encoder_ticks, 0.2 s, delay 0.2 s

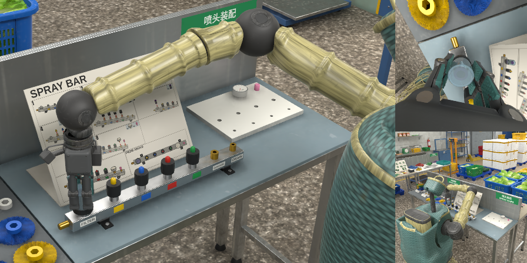R joints 111 -10 75 76 -65 -78 33, 654 370 92, 0 0 -100, 74 -68 0, 42. Torso joints 505. Base. Camera -344 1092 1050, 56 -63 -54, -72 -69 4
3310,1929,2907,2908,1307,1156,2427,42,505,0,0,2048

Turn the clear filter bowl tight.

3359,1916,2849,2911,1377,1202,2968,37,505,0,0,2048
